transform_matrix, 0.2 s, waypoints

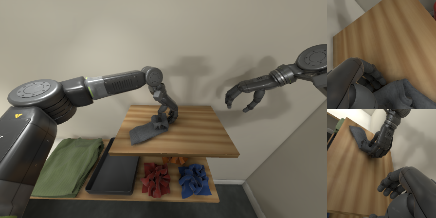R 444 -302 457, 5 12 -99, 34 93 13, 44, tips 15 17 125, 21 77 125, 4 76 126, -12 77 122, -28 79 109. L 478 -11 356, -4 24 -97, -16 96 24, 35, tips 15 -21 124, 21 -72 126, 4 -72 125, -13 -72 122, -27 -74 109. Base. Head 0 35. Camera 81 -2 707, 81 0 -58, 0 -100 0
right matrix: -0.939 0.339 0.053 0.444 0.343 0.931 0.123 -0.302 -0.007 0.134 -0.991 0.457; gripper: 0.044; thumb: 0.015 0.017 0.125; index: 0.021 0.077 0.125; middle: 0.004 0.076 0.126; ring: -0.012 0.077 0.122; little: -0.028 0.079 0.109
left matrix: -0.986 -0.162 -0.042 0.478 -0.167 0.956 0.240 -0.011 0.001 0.243 -0.970 0.356; gripper: 0.035; thumb: 0.015 -0.021 0.124; index: 0.021 -0.072 0.126; middle: 0.004 -0.072 0.125; ring: -0.013 -0.072 0.122; little: -0.027 -0.074 0.109
base: 0.000 0.000 0.000
head: 0.001 0.618

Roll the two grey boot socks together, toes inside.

right thumb: 0.015 0.018 0.125; index: 0.020 0.076 0.125; little: -0.027 0.080 0.109
left matrix: -0.986 -0.164 -0.041 0.478 -0.169 0.956 0.239 -0.011 0.000 0.242 -0.970 0.353; gripper: 0.033; thumb: 0.015 -0.023 0.124; little: -0.028 -0.074 0.109
